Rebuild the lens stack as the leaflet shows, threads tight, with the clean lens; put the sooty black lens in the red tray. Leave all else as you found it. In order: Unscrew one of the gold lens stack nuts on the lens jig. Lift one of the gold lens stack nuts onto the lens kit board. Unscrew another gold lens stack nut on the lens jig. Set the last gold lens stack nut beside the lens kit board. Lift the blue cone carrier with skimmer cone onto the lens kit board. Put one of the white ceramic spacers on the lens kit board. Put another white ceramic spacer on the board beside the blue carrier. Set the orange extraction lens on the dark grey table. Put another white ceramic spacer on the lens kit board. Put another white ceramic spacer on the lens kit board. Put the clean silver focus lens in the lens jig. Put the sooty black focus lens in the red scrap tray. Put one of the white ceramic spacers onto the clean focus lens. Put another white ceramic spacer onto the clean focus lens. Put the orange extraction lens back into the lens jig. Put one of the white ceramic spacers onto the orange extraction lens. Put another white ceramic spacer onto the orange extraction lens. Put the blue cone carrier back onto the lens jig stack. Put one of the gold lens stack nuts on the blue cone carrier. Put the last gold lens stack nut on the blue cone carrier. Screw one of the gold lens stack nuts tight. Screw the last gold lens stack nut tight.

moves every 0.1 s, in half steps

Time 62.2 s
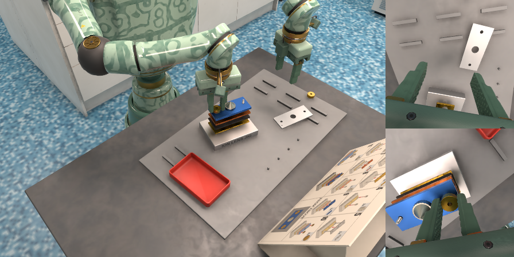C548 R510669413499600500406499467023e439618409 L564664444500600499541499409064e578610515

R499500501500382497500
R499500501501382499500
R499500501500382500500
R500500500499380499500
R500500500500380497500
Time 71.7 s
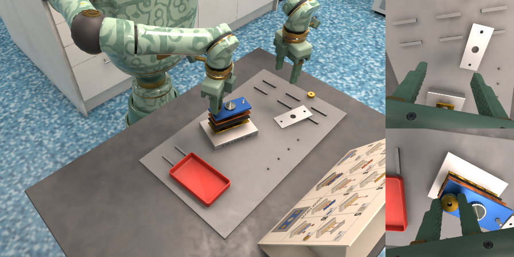C548 R510669413499600500533500594023e439602409 L564664444500600499541499409064e578610515

R499500501499380499500
R499500501499382499500
R499500501500380500500
R500500500500380500500
R500500500501380499500
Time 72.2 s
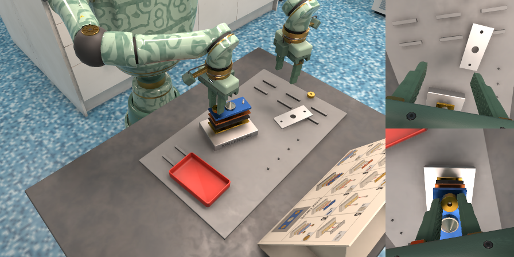C548 R510669413499600500437500578023e439611408 L564664444500600499541499409064e578610515

R499500501500382497500
R499500501499380499500
R500500503499380499500
R500500503500380500500
R499500501500382500500
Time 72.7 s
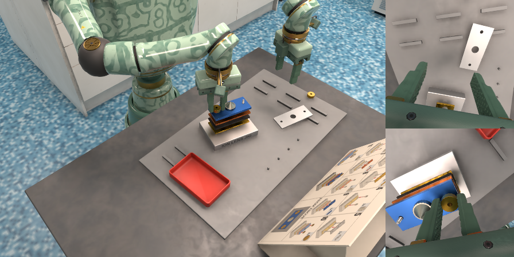C548 R510669413499600500406499467023e439619409 L564664444500600499541499409064e578610515

R499500501500380497500
R499500501500380497500
R499500501500382500500
R499498501500380500500
R499496501500380500500
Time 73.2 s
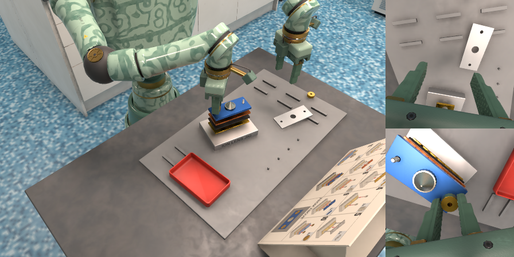C548 R510668413499600500478500402023e439626411 L564664444500600499541499409064e578610515

R499492501500390500500
R500494500500430500500
hold
hold
hold
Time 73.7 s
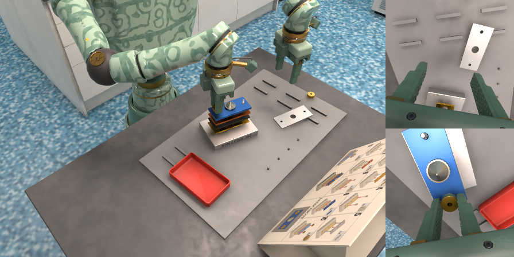C548 R510668413499600500531500405023e440629413 L564664444500600499541499409064e578610515

R499476501
R497458503501502499500
R483460509500514500500
R468476516500526500500
R456496519500534500500
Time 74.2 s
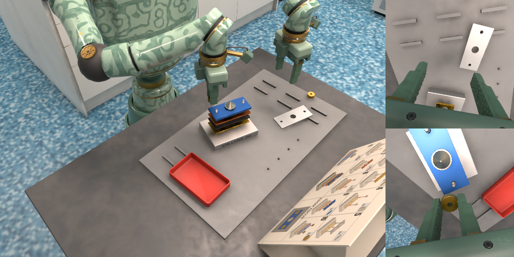C548 R506660415500600499518499402023e437623410 L564664444500600499541499409064e578610515

R452516521501536501500
R451528522501536501500
R451534522501536501500 L496498499
R454536522501536501500 L473498485
R455536520501536501500 L444498468
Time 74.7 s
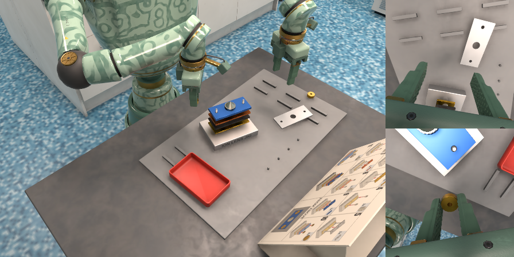C548 R495668420500600500487500401023e425625405 L561664443500600499541499409064e577610514

R455536520500536500500 L422496454
R456536519500536500500 L410496446
R458538518501536501500 L407498443
R456540519501536501500 L404498443
R459538519500536500500 L404498443500500500500
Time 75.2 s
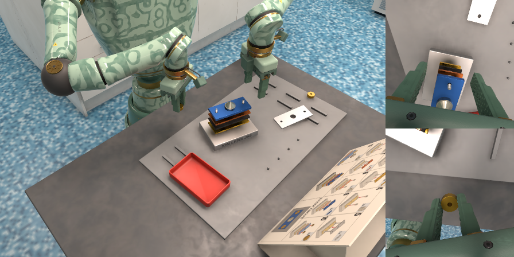C548 R482679426500600500452500412023e414629404 L535664427500600500541500409064e566608495

R459538519500536500500 L406500445
R459540519500536500500e463528506 L423502456
R461540518500534500500 L443504467
R470532513501528501500 L469504483
R480526512501520501500
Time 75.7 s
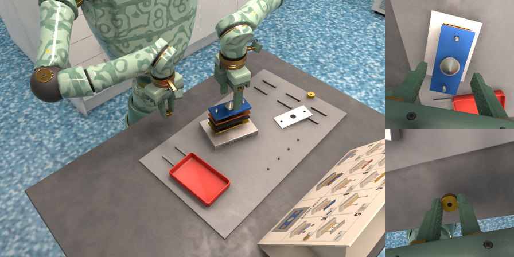C548 R472689430500600500428500431023e405635406 L519665418501600501541500409064e553608482

R490514507499510501500
hold
R500498500
L500498500
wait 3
L501500501
hold
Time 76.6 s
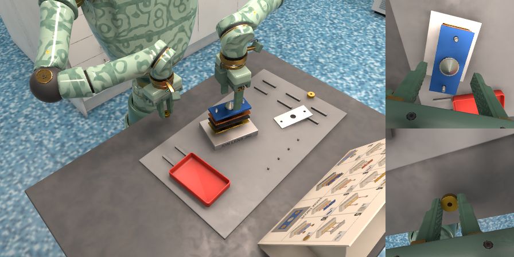C548 R472691431499600500426499433023e404636406 L520665418500600500541500409064e553608482

hold
hold
R499524501501500499500 L499516501500498500497
R501546501 L500532503
R500538500 L499536501
R500516500499500499500 L499530501
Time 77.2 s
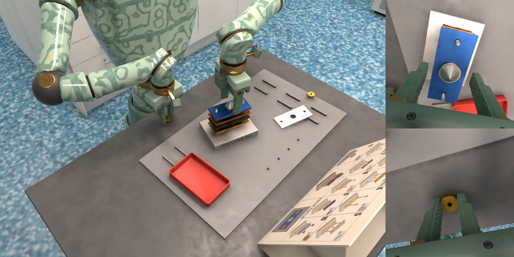C548 R472697430500600501426500433023e403641408 L520670418500600500542500409061e553611483

L497522503
L499512501
hold
hold
R499502501500500500511 L500498500500500500482
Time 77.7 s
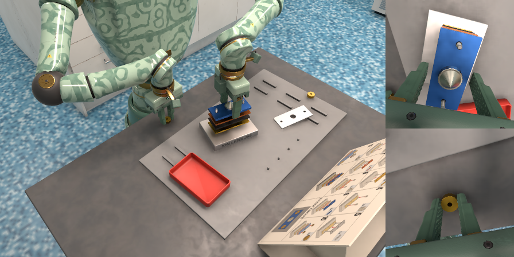C548 R472698430500600500426500433023e403641408 L520673418500600500542500409061e553614483

hold
hold
hold
R499492501 L499496501499500501492
R499468501 L499482501
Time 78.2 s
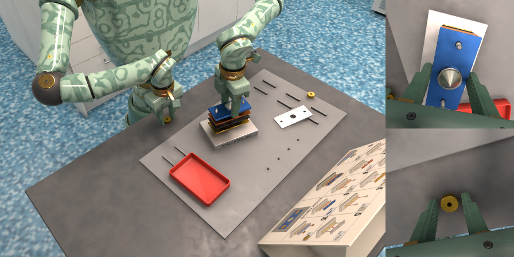C548 R472697431500600500426500433034e403641408 L520673418500600500542500409050e553614483

R501446501500502500500 L500464503
R503446500500514500500 L500450503
R507458498500528500500 L504448507
R513464496501536501500 L525458535501494499500
R517464494501536501494 L546470567501488499500
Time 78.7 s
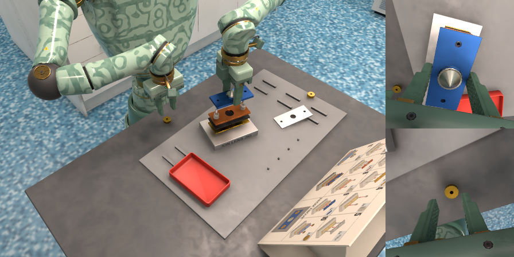C548 R473685430500600500415500447034e406632405 L522662421500600500543500410050e557606485

R521464493500536500500 L561486587501486501500
R522466491500538500500 L564498592501486501500
R522470491500538500500 L562508591501486501500
R524470490500536500500 L562516591503486500500
R524472490500536500500 L561526590503486500500
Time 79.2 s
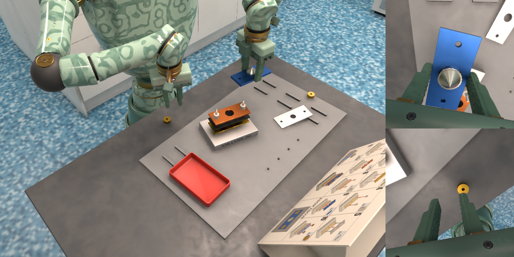C548 R479677427501600500402501480028e411623403 L539662445500600499554500416050e575605508

R525472488500536500500 L559536588503486500500
R527472487500536500500 L556548585500486500500
R528474488501536501500e524480501 L552562578500486500500
R528476488500536500500 L543576564501486499500
R530476487500536500500 L533586549503486500500
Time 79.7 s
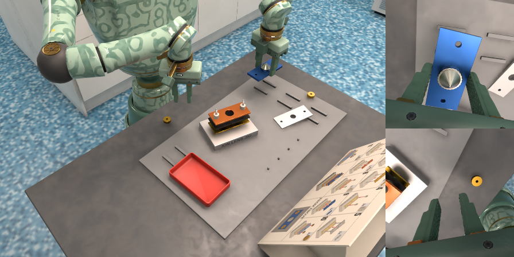C548 R487669424500600500401500514028e418617402 L553677466500600500565500424050e582613531

R528478485500536500500 L519578529500488500500
R530476487500538500500 L510562515500492500500
R530478487500538500500 L502534507500496500500
R530480487500536500500
R531480485500536500500
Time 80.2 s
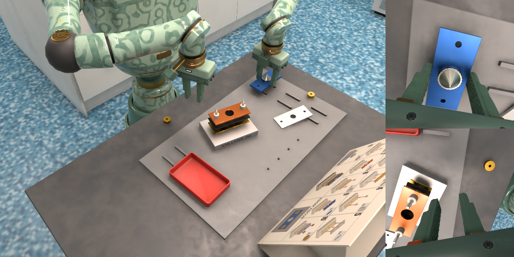C548 R494664420500600500410500544028e425610403 L556691470500600500570501429050e582620535

R532482487500536500500
R534486485500536500500
R534488485499536499500
R534492485499538499500
R534498485500536500500
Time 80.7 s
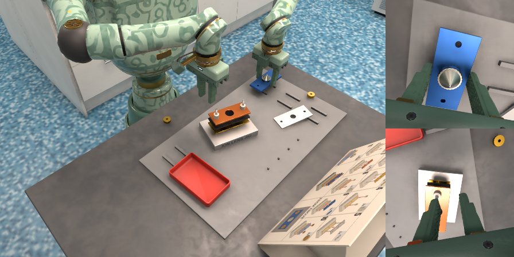C548 R504661416500600500431500572028e433605406 L556691470500600500570501429050e582620535

R531510485500536500500
R525520488499536499500 L500498500
R514522494499530499500
R506518497501522499500
R501510499
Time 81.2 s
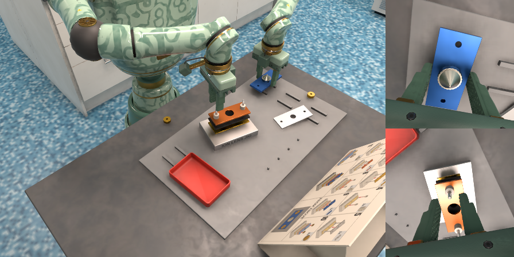C548 R510665413500600500458500591028e438606408 L556691470500600500570501429050e582620535

hold
R500500503499500499500
hold
hold
R497518500500500500497 L500514500499500499500
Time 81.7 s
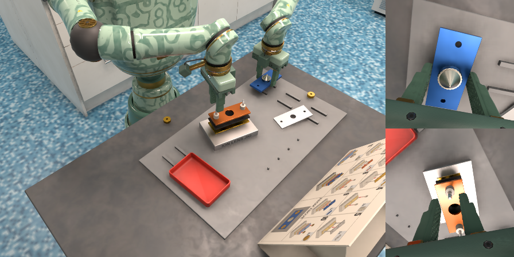C548 R510666413501600500459500591028e438606408 L556691470500600500570501429050e582620535

R497538500 L500528500
R499546501500500503500 L499524499
R500540500 L499510499
R499526501
R499512501
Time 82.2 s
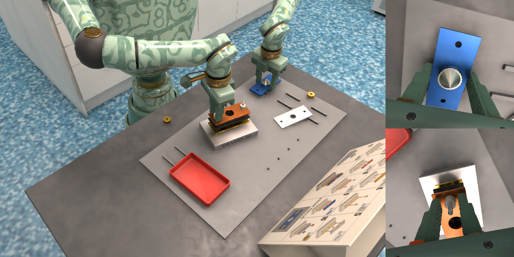C548 R510675413499600500459499591025e439612409 L556695469500600500570500428050e582622535

hold
hold
R500498500499500499487 L499502501500500500510
hold
R499498501500500500500
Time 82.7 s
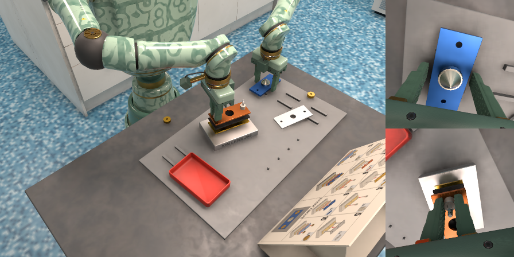C548 R510676413500600500459500591015e438613409 L556696469500600500570500428060e582622535

hold
R500494500 L501494501
R500476500 L500476500
R499452501 L500454500
R499438501 L497426500500506500500
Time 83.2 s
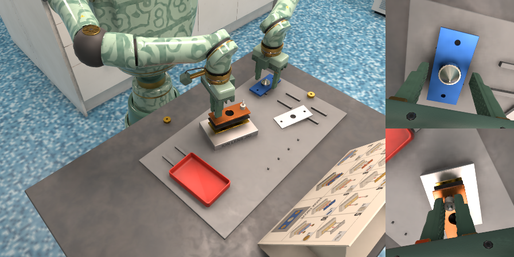C548 R510671413500600500459500591015e438609408 L556691469500600500570500428060e582620535

R494438500 L496406496500510500468
R463466492 L493394490500512500500
R432502484 L488390483500512500500e501440482
R415534479 L481392471501512501500
R415552479 L475400459503512500500
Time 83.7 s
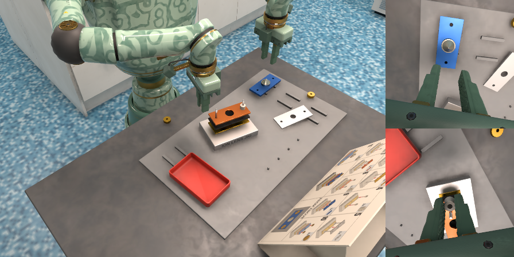C548 R501665411500600499459501591015e426606404 L555666467500600499563499422028e583606533

R418562481 L467414443501512499500
R421566481 L461432428500512500500
R423568481 L453458416500512500500
R430568483 L448484407500512500500
R447560488 L446510409500514500500
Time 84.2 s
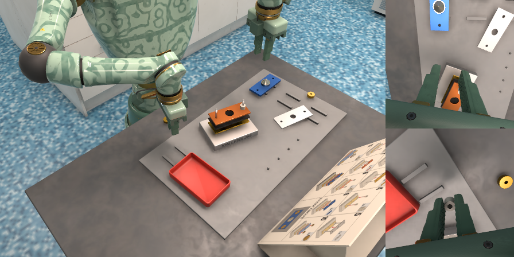C548 R477684405500600500459500591015e406617401 L543649445500600500553500415028e575596510

R465548493 L449532412500514500500
R483526497 L453552416497512500500
R494508500 L459562424497510500500
L469562445497510500500
L481556468497508500500
